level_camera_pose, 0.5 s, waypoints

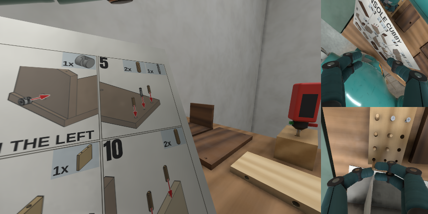R -341 134 95, 0 100 0, 73 0 68, 1, tips 0 -10 129, 12 9 131, -12 7 130. L -155 -185 -19, -2 100 1, 26 -1 96, 54, tips 0 36 145, 12 -35 147, -12 -35 147. Base. Camera 201, 0 14 99, 100 0 0
R415534274500600500573500568001t500500500i500500500m500500500 L461454245498600501526499596054t500500500i500500500m500500500 B500500500

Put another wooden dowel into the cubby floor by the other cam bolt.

R414530276500600500568500573001t500500501i500498499m500501501 Lm500499500
